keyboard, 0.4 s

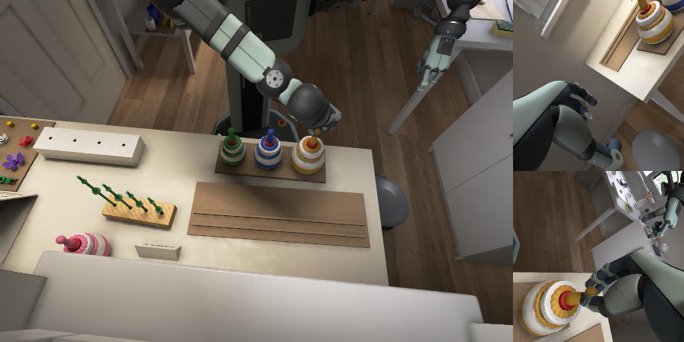R 169 548 410, 1 100 0, 80 -1 60, 10, tips 13 26 105, 20 47 106, 5 49 106, -8 36 47. L 453 517 557, 0 100 0, 27 0 96, 38, tips 13 -5 95, 13 -74 96, 5 -37 62, -8 -34 55. Base. Camera 1478, 2 88 47, 100 -2 0

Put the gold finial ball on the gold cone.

R> f3 j1 x10 thumb -1 1 0
